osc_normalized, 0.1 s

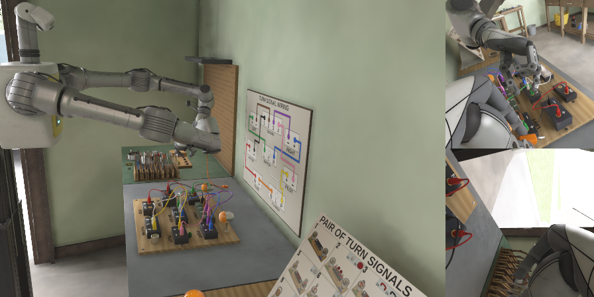R 626 85 221, 23 67 -71, -95 32 0, 13, tips 15 30 134, 16 71 135, 7 47 80, -11 43 71. L 676 199 244, -34 2 -94, 9 100 -1, 1, tips 16 -38 135, 17 -61 136, 7 -49 68, -11 -47 60. Base. Camera 347 -1417 680, 28 92 -27, 96 -28 3

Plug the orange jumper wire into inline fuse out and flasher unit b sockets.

[0.001, 0.012, -0.005, 0.000, 0.000, 0.000, 0.74, 0.000, 0.000, 0.000, 0.000, 0.000, 0.000, 0.000, 0.000, 0.000, 0.000, 0.000, 0.000, 0.091, 0.001, 0.106, -0.007, -0.060, -0.012, 1.00, 0.000, 0.000, 0.000, 0.000, 0.006, -0.002, 0.000, 0.000, 0.000, 0.000, 0.000, 0.000, 0.000, 0.000, 0.000]
